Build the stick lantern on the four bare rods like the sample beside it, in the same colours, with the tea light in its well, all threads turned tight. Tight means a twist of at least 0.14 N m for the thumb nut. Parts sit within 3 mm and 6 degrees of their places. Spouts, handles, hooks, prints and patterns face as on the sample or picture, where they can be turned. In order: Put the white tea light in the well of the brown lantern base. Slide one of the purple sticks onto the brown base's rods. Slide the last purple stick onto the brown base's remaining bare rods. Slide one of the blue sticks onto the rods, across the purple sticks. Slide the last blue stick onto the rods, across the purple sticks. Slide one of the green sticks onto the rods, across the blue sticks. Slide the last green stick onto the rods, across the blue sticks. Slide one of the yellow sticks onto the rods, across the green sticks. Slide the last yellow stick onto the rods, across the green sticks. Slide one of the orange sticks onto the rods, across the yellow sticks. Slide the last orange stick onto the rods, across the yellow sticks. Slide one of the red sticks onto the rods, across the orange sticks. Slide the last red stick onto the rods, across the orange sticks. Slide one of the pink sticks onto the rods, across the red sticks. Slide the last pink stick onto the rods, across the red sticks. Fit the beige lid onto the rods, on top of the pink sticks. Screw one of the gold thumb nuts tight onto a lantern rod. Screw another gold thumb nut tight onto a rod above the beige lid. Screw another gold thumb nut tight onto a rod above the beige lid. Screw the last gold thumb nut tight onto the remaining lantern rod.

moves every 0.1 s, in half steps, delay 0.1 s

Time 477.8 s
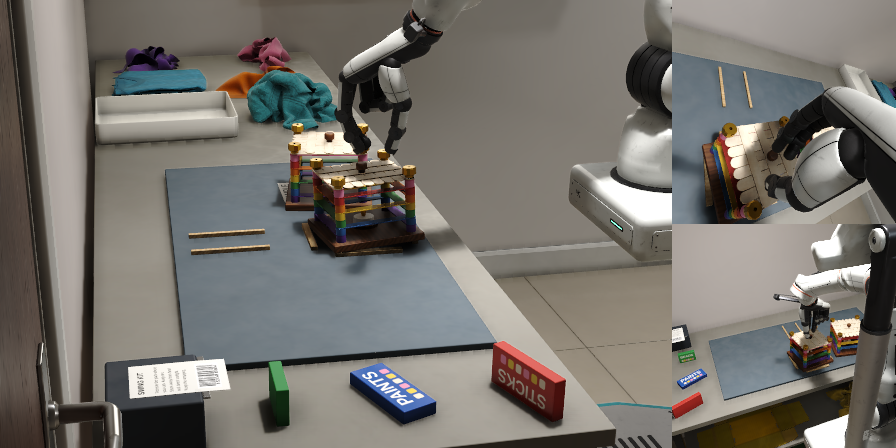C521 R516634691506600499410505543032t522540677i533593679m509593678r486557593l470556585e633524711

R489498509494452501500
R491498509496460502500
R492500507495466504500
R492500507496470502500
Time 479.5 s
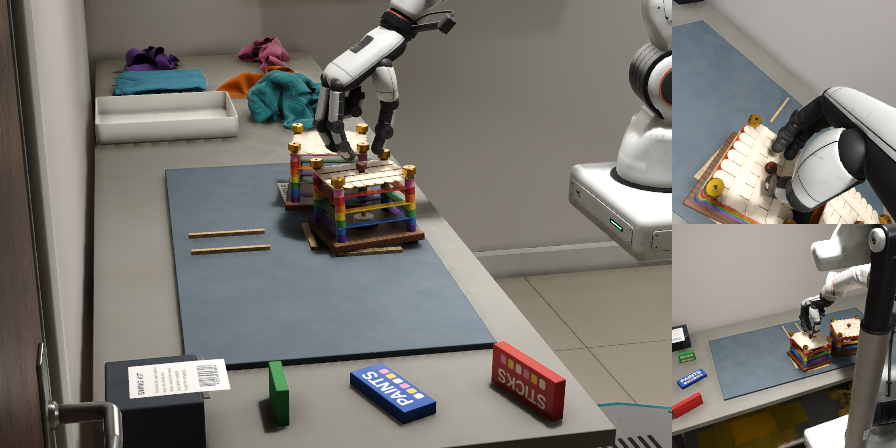C521 R510637694505600498405505469032t522540677i533593679m509593678r486557593l470556585e629524713

R503522500
R504526501496500502500
R503520500
R502514501
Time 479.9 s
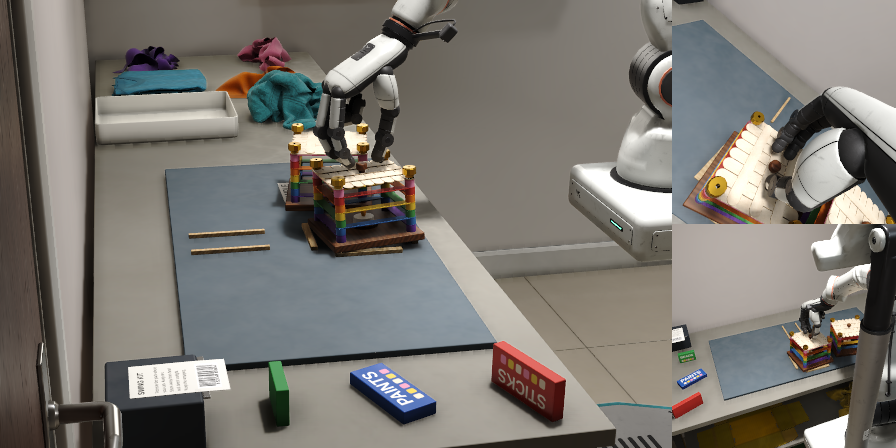C521 R510641694504600496405502469032t522540677i533593679m509593678r486557593l470556585e628525713

R500508500
hold
R503500500
hold
hold
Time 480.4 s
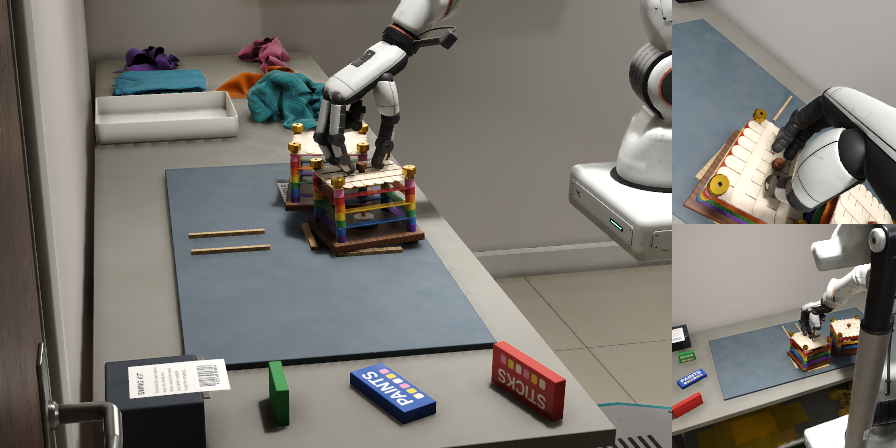C521 R511643694504600496405502469032t521540677i533593679m509593678r486557593l470556585e627525713

Rt500503500i500496500m500497500
Rt500505500i500493500m500495500
Rm500495500
Rt500505500i500493500m500494500
Rt500505500i500493500m500495500
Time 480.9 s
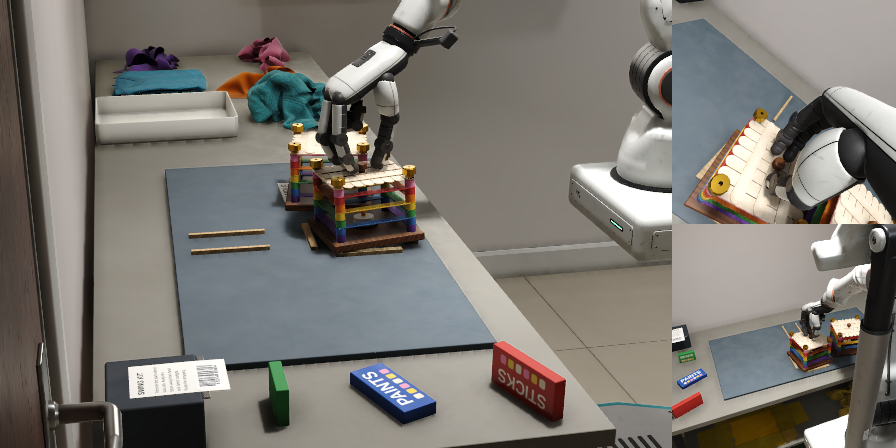C521 R511643694504600496405502469024t521543677i533587679m509589678r486557593l470556585e627525713

Rt500505500i500493500m500494500
Rt500506500i500493500m500494500
Rt500506500i500498499m500494500
Rt500506500m500499500
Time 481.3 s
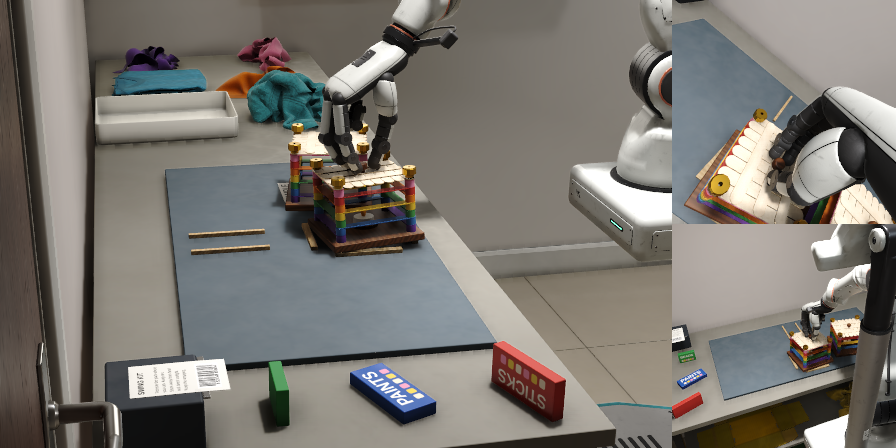C521 R511643694504600496405502469013t521547677i534581679m509582678r486557593l470556585e627525713

Rt500506498i499494498m499497498
Rt501516495i498487497m499492496r500501497l500500497
Rt503526490i497482494m499486493r500500496l501500496
Rt503526490r500500496
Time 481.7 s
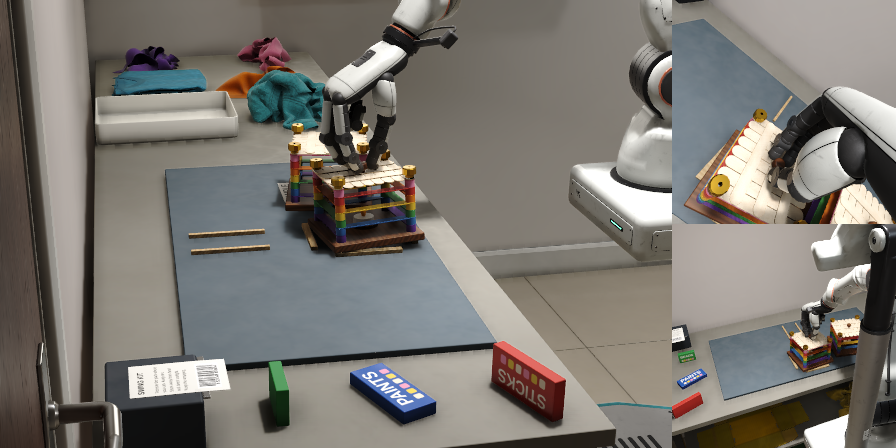C521 R511643694504600496405502469008t521551677i534579679m509580678r486557593l470556584e627525713

Rt504529488i496484493m499486493r500500496l501501496
R502498501t503525490i496487494m499487494r500500496
R502496501t503519493i496490496m499490496r500501496l501501497
R500494503r500501496l500501497
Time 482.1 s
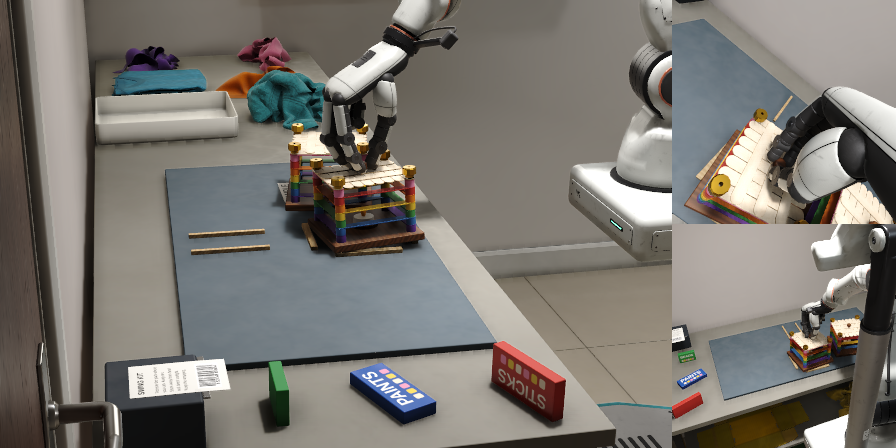C521 R511643694504600496405502469005t521552676i535576678m509580677r486557587l470557579e627525713

R500490503t503522493i497488496m499489495r500501496l500501497
R502488501t504525491i497486495m500487494r499501496l500501497
R500486500t504528489i496484493m500486493r499501497l500501497
R500488500r499501497
